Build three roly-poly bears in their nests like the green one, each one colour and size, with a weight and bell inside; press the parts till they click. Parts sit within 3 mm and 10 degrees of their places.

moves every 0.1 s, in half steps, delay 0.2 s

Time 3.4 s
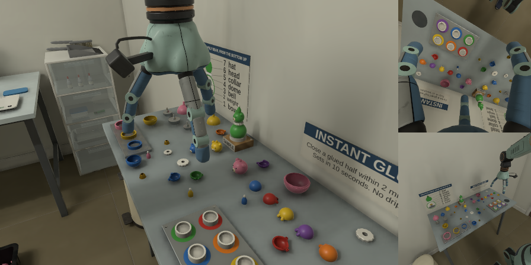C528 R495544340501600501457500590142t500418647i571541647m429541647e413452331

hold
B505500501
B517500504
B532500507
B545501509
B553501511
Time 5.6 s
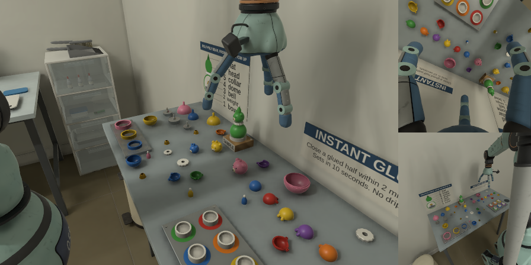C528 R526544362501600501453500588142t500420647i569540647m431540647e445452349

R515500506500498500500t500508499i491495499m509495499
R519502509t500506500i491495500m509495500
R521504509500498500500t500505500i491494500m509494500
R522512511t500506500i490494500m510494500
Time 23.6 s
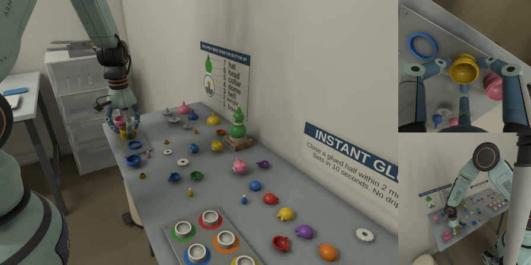C528 R436599445499600500453500588052t500465646i528516646m470517646e432466394

hold
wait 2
R500498500
hold
R500494500
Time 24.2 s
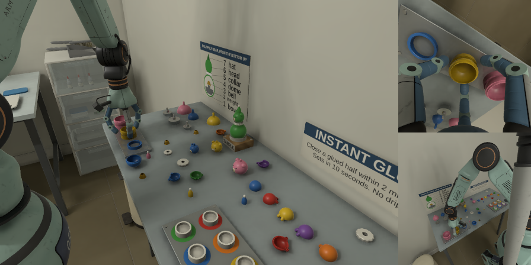C528 R436599445499600500453500588060t500462646i533519646m467519646e432466394

R500486500
R500480500t500502500i497499500m503499500
R500474500t500506499i493496499m507497499
R503476492500496500500t500502500i498499500m502499500
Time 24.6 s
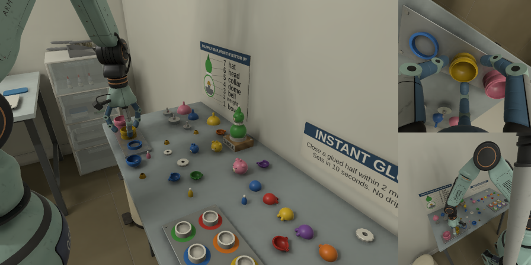C528 R436597445499600500453500588060t500462646i533519646m467519646e431465392

R509480479500492500500t500498501i502501501m498501501
R515486462500488500500t500497501
R522492442500482500500t500498500
R528498427500478500500
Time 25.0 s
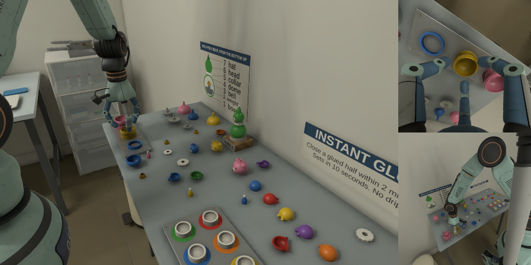C528 R437592441500600501448499585057t500463647i532518647m468518647e431461387

R531500419500476500500
R531504415498474500500
R531508415498472498500
R530514421500474498500
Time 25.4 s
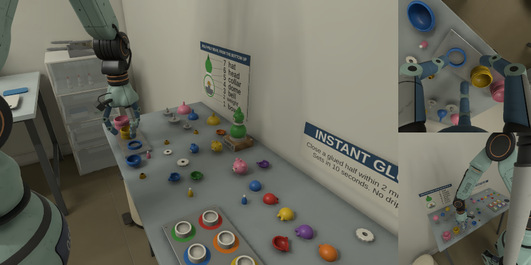C528 R443592426499600501435499576059t500462647i532519647m468519647e434456377

R527520430500478500500
R521520445498482500500
R513516464498488500500
R507510481
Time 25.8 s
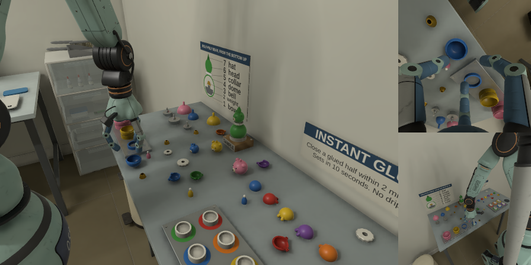C528 R450595410500600501422499563059t500462647i532519647m468519647e437455372

hold
R500502500500500498500
hold
hold
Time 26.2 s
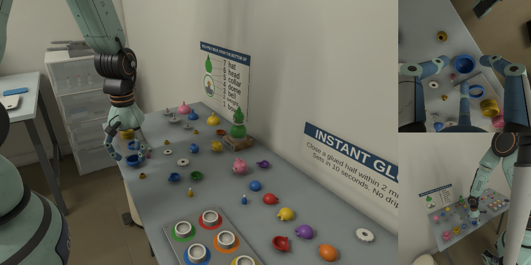C528 R451597406500600500420500560059t500462647i532519647m468519647e437455372

hold
R500504500
R500510500i499499500m501500500
R500516500t500504499i494497498m505497498
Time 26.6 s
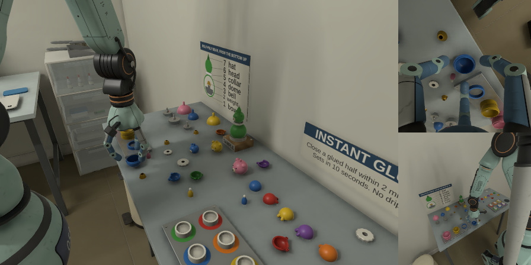C528 R451598406500600500420500560059t500462647i532519647m468519647e438456373

R500518500t500505500i496498500m504498500
R500518500t500503499i497498499m503498499
R500514500t500506499i493496498m507496498
Rt500502500i497498500m502499500
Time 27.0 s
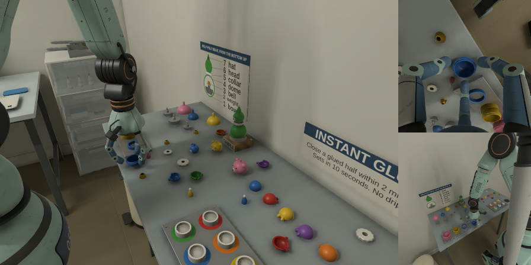C528 R451602406500600500420500560049t500467646i528516646m472516646e440458376

Rt500505500i494496499m506497499
R500500500t500498501i504502501m497502501
Rt500503501i501500501m502499501
Rt500502500i497498500m502498500
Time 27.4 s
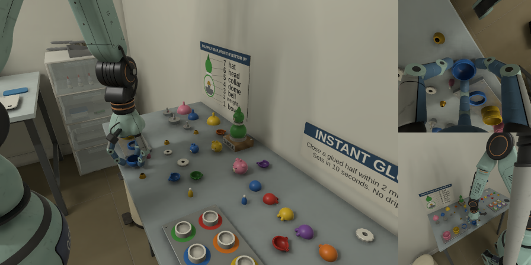C528 R451602406500600500420500560042t500470646i525514646m475515645e440458377

Rt500507498i490494497m509495497
Rt500510496i485492494m513492495
Rt500510496i487493495
hold
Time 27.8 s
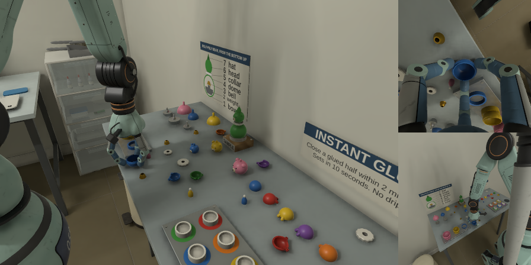C528 R451602406500600500420500560038t500472646i523513646m476513645e440458377

Rt500509497
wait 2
R500494500
R500486500
R498478502
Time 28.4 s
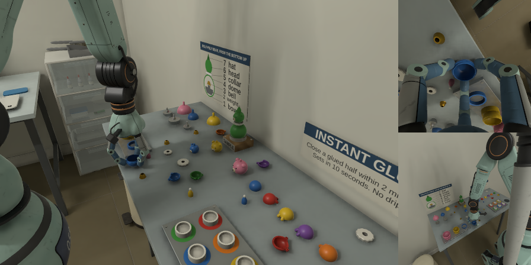C528 R451602406500600500420500560038t500472646i523513646m477513646e440458376

R497472506
R497470521
R493472537
R488476556
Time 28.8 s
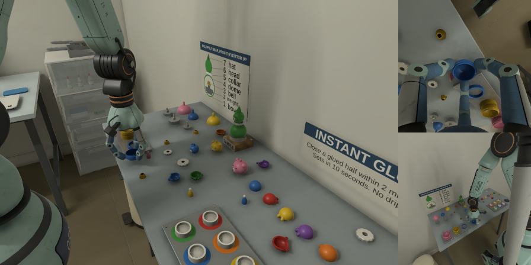C528 R450596408500600500420500560038t500472646i523513646m477513646e437455372

R483480569
R483484569
R486488560
R490492544
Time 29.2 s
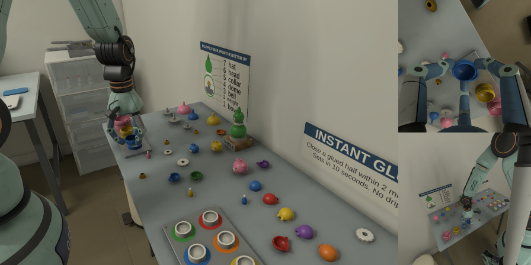C528 R447591422500600500420500560038t500472646i523513646m477513646e434456376

R494494527
R498498512
hold
hold
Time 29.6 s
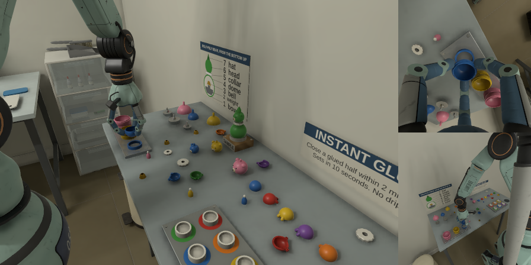C528 R446590429500600500420500560038t500472646i523513646m477513646e433457379

hold
R500508500
R500518500
R500522500
R498520500
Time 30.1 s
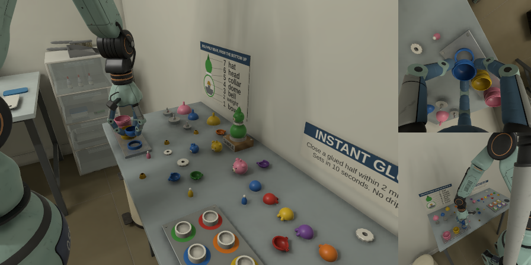C528 R446592429500600500420500560038t500472646i523513646m477513646e434458380

R498522500
R500524500i488492495
R502520500
R500516500
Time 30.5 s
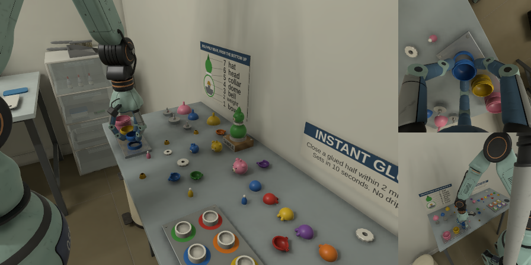C528 R445596429500600500420500560038t500472646i523513646m477513646e435460384

R500512500
R500510500
hold
R500502500
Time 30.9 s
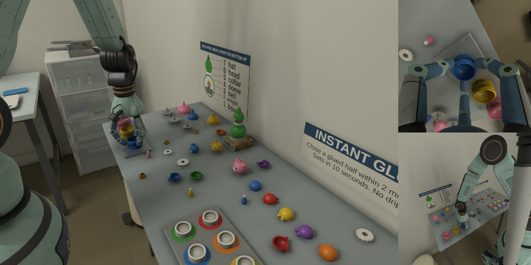C528 R445600429500600500420500560038t500472646i523513646m477513646e436462386

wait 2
Rt500505499i494496498m506497498
Rt500501500i499500500m501500500
R500500500t500498500i502501500m498501500
Rt500496500i504502500m497502500
Rm497502500
hold
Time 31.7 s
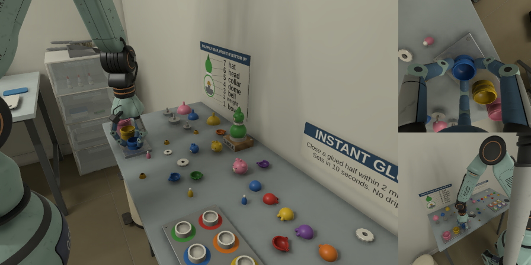C528 R445600429500600500420500560042t500470646i525513646m475514646e436462386

Rt500499500i502502500m498502500
Rt500499500i502502500m498502500
Rt500498500
hold
R500498500
R500496500
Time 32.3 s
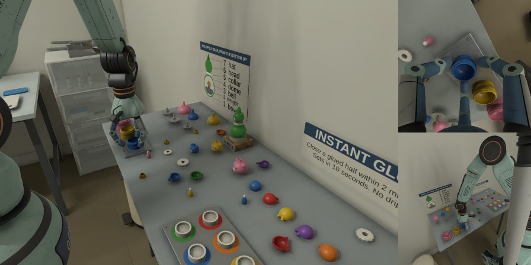C528 R445600429500600500420500560051t500466646i529516646m471517646e436462386

R500494500
R500488500i501501501m499500501
R500480500t500511501i491495501m509495501
R500476500t500511500
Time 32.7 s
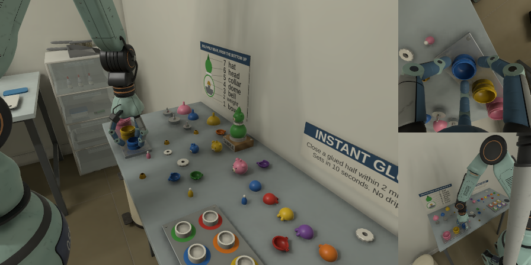C528 R445598429500600500420500560052t500466646i530517647m471517646e436461385

R505476507t500512500i489494500m511494500
R511478521t500504498i495497498m505497498
R521486537t500507497i491495496m509495496
R532494554t500502500i497499499m503498499
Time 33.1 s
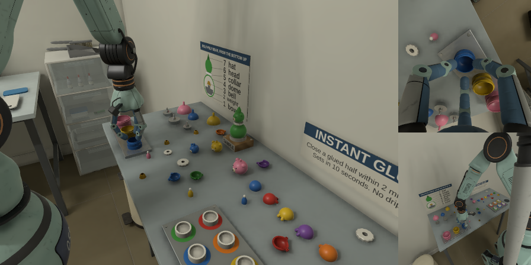C528 R447593431500600500420500560028t500478646i519511647m481511647e435459382

R537498566t500505499i494497498m506496498
R543500575t500507498i491495496m509495496
R545500579500500500500t500499501i501500501m499501501
R545500579t500501500i498499500m502499500
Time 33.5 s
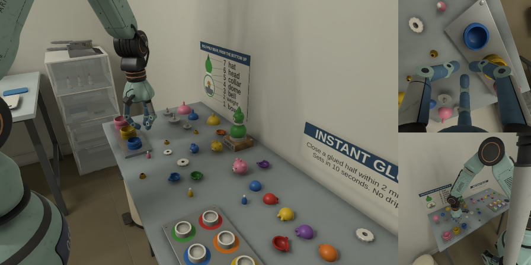C528 R456592447500600500420500560009t500485644i510506643m490506643e438465389

R545502579t500495503i506504504m493504504
R545504579t500497501
R542506573t500497501
R537508564
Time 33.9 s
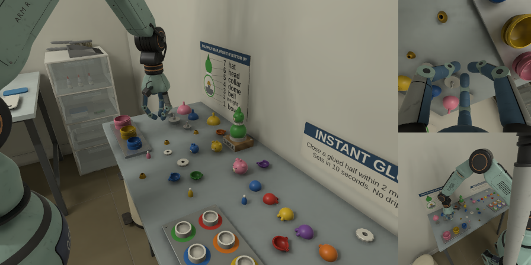C528 R464593462500600500420500560019t500481646i515509646m485509646e442475399

R529508550i501500500
R521506533
R511504519
hold
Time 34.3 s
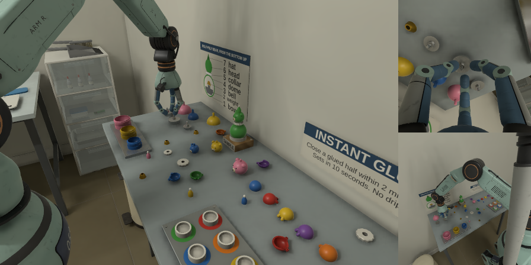C528 R471594473500600500420500560023t500480646i516510647m483510647e445484405

hold
hold
R502504500
R504508501t500504500i497498500m503498500
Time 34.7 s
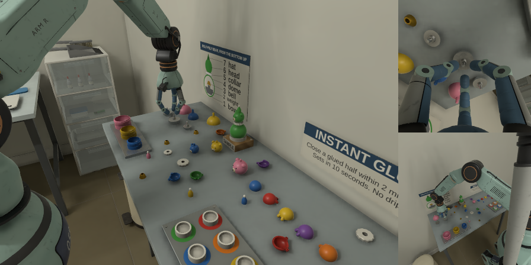C528 R471595474500600500420500560023t500480646i516510647m483510647e445484406

R504512501t500503499i496498498m504497498
R502516500t500503500i498499500m503498500
R500516500t500503499i496498498m504498498
R498512500t500499501i501501501m499501501
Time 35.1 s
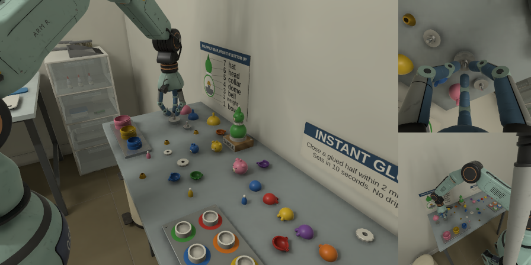C528 R472598474500600500420500560016t500484646i514508646m486508646e446486407

Rt500502499i497498498m503498498
Rt500499501i501501501m499501501
Rt500504500i498499501m503498501
hold
Rt500505500i497498500m504498500
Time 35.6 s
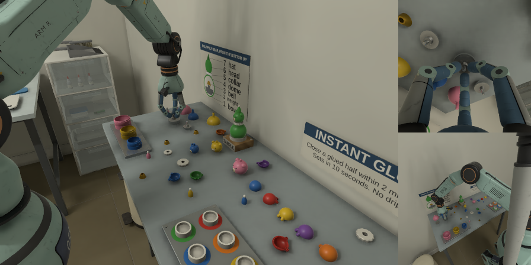C528 R472599474500600500420500560014t500485646i512507646m487507646e446487407

Rt500504500i496497500m505497500
Rt500504500i496497500
Rt500499500i496498500m504497500
Rt500501499i498499499m502499499
